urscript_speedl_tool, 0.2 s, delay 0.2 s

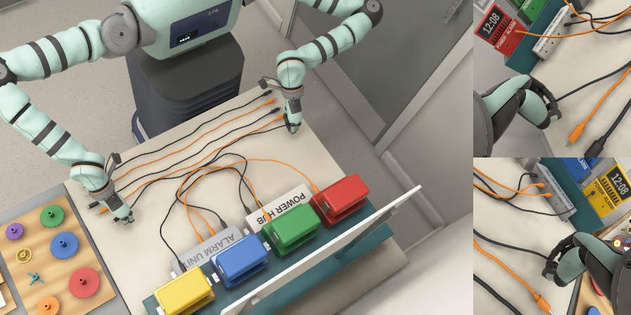R -206 1267 391, -3 100 2, 65 3 -76, 0, tips 15 31 90, 16 44 92, 6 37 59. L 255 1258 679, -1 100 3, -36 -3 93, 0, tips 15 -32 89, 16 -44 91, 6 -37 57. Base. Camera 1290, 7 91 41, 100 -8 0

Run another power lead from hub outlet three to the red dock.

speedl(in_tool([0.152, 0.098, -0.125, 0.00, 0.00, -0.93]), a=5) # right
rq_move(255) # right
set_thumb([0.000, 0.009, -0.005]) # right
set_index([0.003, -0.006, -0.005]) # right
set_middle([0.000, 0.000, 0.000]) # right
speedl(in_tool([-0.056, -0.020, -0.121, 0.02, -0.02, 0.94]), a=5) # left
rq_move(254) # left
set_thumb([0.000, 0.000, 0.000]) # left
set_index([0.000, 0.000, 0.000]) # left
set_middle([0.000, 0.000, -0.006]) # left
set_base([0.000, 0.000, 0.00])
